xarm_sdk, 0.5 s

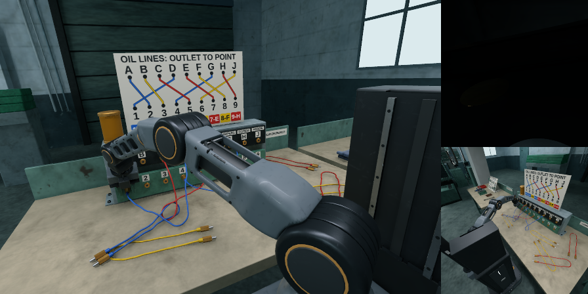R 318 -642 76, -1 -43 -90, -100 3 0, 31. Base. Camera 294 177 452, -38 -87 -30, -91 42 -5
arm.set_servo_cartesian([317.5, -641.6, 76.3, 180.0, -25.4, -91.9])
arm.set_gripper_position(278)
base.move(0.0, 0.0, 0.0)

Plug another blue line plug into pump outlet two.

arm.set_servo_cartesian([328.4, -576.5, 130.3, 180.0, -25.6, -68.1])
base.move(0.1, 0.0, 0.0)
